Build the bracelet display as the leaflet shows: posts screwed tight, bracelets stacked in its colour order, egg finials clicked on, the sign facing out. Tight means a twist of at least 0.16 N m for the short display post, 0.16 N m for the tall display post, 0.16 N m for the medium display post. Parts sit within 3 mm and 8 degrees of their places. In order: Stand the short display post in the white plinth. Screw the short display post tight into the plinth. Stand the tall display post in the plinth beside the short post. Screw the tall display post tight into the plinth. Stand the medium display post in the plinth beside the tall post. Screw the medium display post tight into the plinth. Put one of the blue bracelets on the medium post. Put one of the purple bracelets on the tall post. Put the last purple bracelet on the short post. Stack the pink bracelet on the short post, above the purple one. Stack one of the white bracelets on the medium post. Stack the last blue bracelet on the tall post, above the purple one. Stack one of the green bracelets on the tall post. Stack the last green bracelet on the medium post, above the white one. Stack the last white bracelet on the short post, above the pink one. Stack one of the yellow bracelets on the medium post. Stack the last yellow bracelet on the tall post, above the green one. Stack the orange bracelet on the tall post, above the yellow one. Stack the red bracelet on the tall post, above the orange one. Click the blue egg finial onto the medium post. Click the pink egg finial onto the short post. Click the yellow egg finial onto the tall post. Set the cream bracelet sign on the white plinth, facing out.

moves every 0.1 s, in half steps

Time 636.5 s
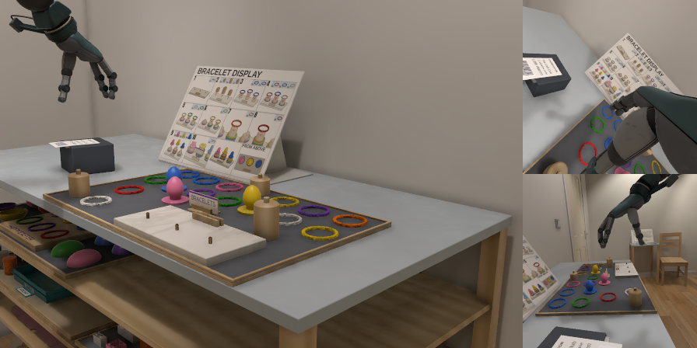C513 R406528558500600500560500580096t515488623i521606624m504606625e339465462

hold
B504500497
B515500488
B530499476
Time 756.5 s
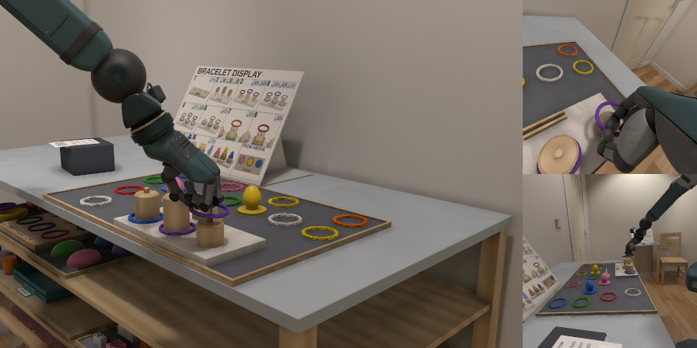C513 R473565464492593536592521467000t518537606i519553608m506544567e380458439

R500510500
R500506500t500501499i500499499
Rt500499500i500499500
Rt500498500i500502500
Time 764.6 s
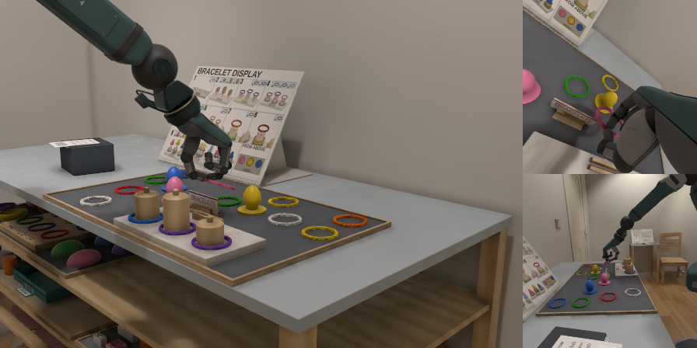C513 R475564501493600497588508547000t518537606i519554608m507544564e390461450

R498484397497520505500
R499486395497520505500
R499488395497522507500
R498490397497522507500
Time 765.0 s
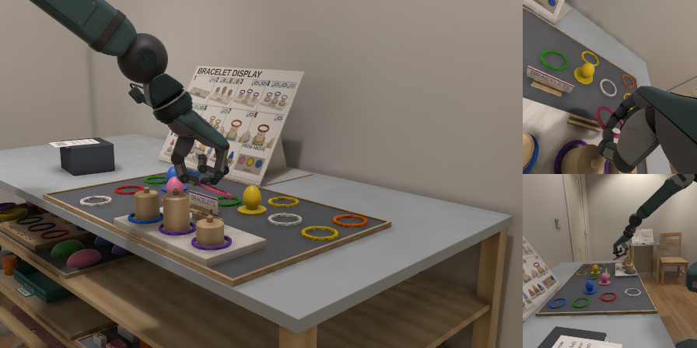C513 R474561480489599497594512533000t518537606i519554608m507544564e384459443

R498494401497520505500
R500498411498518502500i501496498
R501506433498514502500
R501510455498510502500
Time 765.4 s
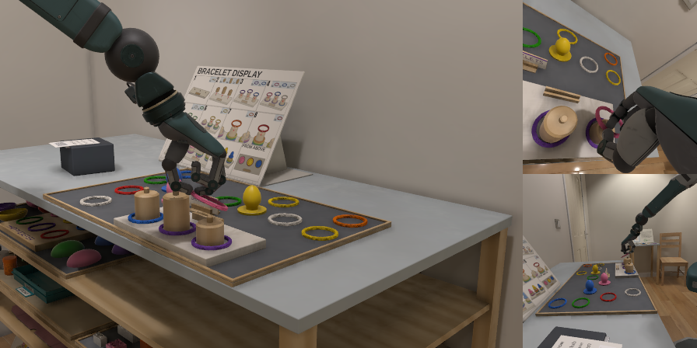C513 R473560463486599497597514520000t518537606i519554608m507544564e380458440

R500508476
hold
hold
hold
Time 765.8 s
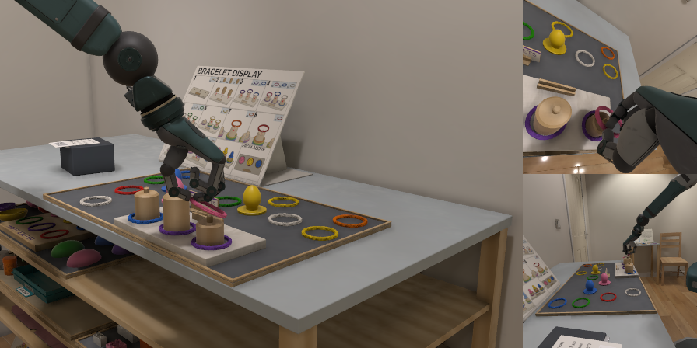C513 R473561460485599497597515518000t518537606i519554608m507544564e380458439

hold
hold
R500504500503504493500
R500510500506506487500
R498512500507506483500
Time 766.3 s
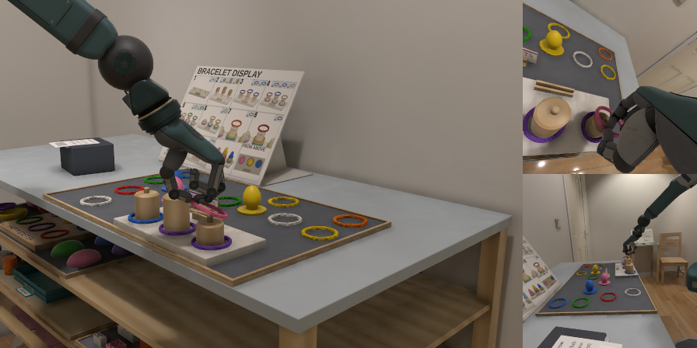C513 R474562460490600500598510516000t518537606i519554608m507544564e379457439

R498512502507508483500
R496514503507508483500
R498514500508506485500
R498514500504504489500
